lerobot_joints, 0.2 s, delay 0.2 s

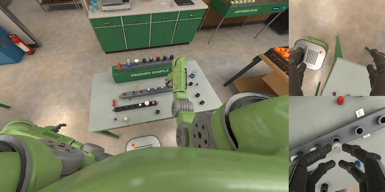R joints 16 4 45 54 133 130 -131, 534 -324 934, 0 0 -100, -38 -92 0, 17, tips 18 -16 146, 18 17 147, -18 10 144, -18 -11 145. L joints 61 -28 61 81 117 151 -104, 247 491 968, 0 0 -100, 94 33 0, 126, tips 18 74 147, 18 -74 147, -18 -74 147, -18 74 147. Torso joints 811. Base. Head -10 62. Camera 96 -11 1639, 46 -8 -88, -18 -98 0
{"right_j1.pos": 15.7, "right_j2.pos": 4.2, "right_j3.pos": 45.5, "right_j4.pos": 54.1, "right_j5.pos": 132.9, "right_j6.pos": 130.3, "right_j7.pos": -130.5, "right_grip.pos": 13, "right_thumb_x.pos": 18.4, "right_thumb_y.pos": -15.9, "right_thumb_z.pos": 146.4, "right_index_x.pos": 18.4, "right_index_y.pos": 17.0, "right_index_z.pos": 146.5, "right_middle_x.pos": -18.4, "right_middle_y.pos": 10.4, "right_middle_z.pos": 144.4, "right_ring_x.pos": -18.4, "right_ring_y.pos": -10.9, "right_ring_z.pos": 144.6, "left_j1.pos": 60.7, "left_j2.pos": -28.1, "left_j3.pos": 61.4, "left_j4.pos": 80.8, "left_j5.pos": 117.4, "left_j6.pos": 151.2, "left_j7.pos": -103.9, "left_grip.pos": 100, "left_thumb_x.pos": 18.4, "left_thumb_y.pos": 74.0, "left_thumb_z.pos": 146.6, "left_index_x.pos": 18.4, "left_index_y.pos": -74.1, "left_index_z.pos": 146.5, "left_middle_x.pos": -18.4, "left_middle_y.pos": -74.1, "left_middle_z.pos": 146.5, "left_ring_x.pos": -18.4, "left_ring_y.pos": 74.1, "left_ring_z.pos": 146.5, "t1.pos": 811.3, "forward.pos": 0.0, "left.pos": 0.0, "turn_left.pos": 0.0, "pan.pos": -10.3, "tilt.pos": 61.9}

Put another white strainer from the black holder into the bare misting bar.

{"right_j1.pos": 15.4, "right_j2.pos": 4.8, "right_j3.pos": 44.0, "right_j4.pos": 54.1, "right_j5.pos": 133.9, "right_j6.pos": 128.5, "right_j7.pos": -129.1, "right_grip.pos": 1, "right_thumb_x.pos": 18.4, "right_thumb_y.pos": -5.8, "right_thumb_z.pos": 143.4, "right_index_x.pos": 18.4, "right_index_y.pos": 2.9, "right_index_z.pos": 141.4, "right_middle_x.pos": -18.4, "right_middle_y.pos": 2.5, "right_middle_z.pos": 141.5, "right_ring_x.pos": -18.4, "right_ring_y.pos": -3.0, "right_ring_z.pos": 141.7, "left_j1.pos": 60.6, "left_j2.pos": -28.1, "left_j3.pos": 61.4, "left_j4.pos": 80.8, "left_j5.pos": 117.4, "left_j6.pos": 151.2, "left_j7.pos": -103.8, "left_grip.pos": 100, "left_thumb_x.pos": 18.4, "left_thumb_y.pos": 74.0, "left_thumb_z.pos": 146.6, "left_index_x.pos": 18.4, "left_index_y.pos": -74.1, "left_index_z.pos": 146.5, "left_middle_x.pos": -18.4, "left_middle_y.pos": -74.1, "left_middle_z.pos": 146.5, "left_ring_x.pos": -18.4, "left_ring_y.pos": 74.1, "left_ring_z.pos": 146.5, "t1.pos": 811.3, "forward.pos": 0.0, "left.pos": 0.0, "turn_left.pos": 0.0, "pan.pos": -10.4, "tilt.pos": 61.8}
